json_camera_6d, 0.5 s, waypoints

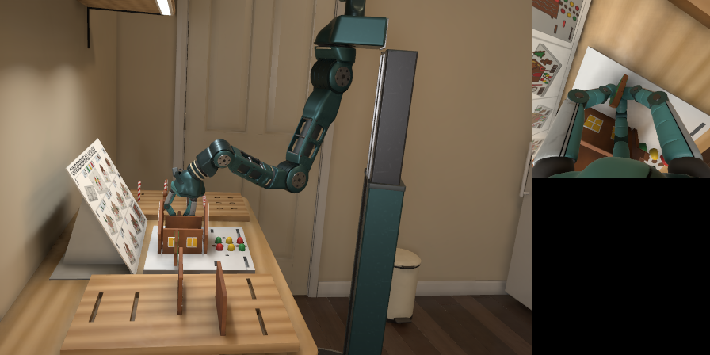R -252 130 1425, -25 91 33, 96 19 18, 4, tips 0 -16 153, 6 4 150, -7 4 149. Base. Camera 513, 7 -97 -22
{"arm": {"position": [-0.252, 0.130, 1.425], "rotation": [-0.103, -0.360, 0.927, 0.964, 0.194, 0.182], "gripper": 0.004, "thumb": [0.000, -0.016, 0.153], "index": [0.006, 0.004, 0.150], "middle": [-0.007, 0.004, 0.149]}, "base": [0.000, 0.000, 0.000]}

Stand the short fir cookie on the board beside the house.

{"arm": {"position": [-0.253, 0.130, 1.425], "rotation": [-0.104, -0.358, 0.928, 0.965, 0.191, 0.182], "gripper": 0.009, "thumb": [0.000, -0.019, 0.153], "index": [0.009, 0.005, 0.150], "middle": [-0.009, 0.005, 0.149]}, "base": [0.000, 0.000, 0.000]}
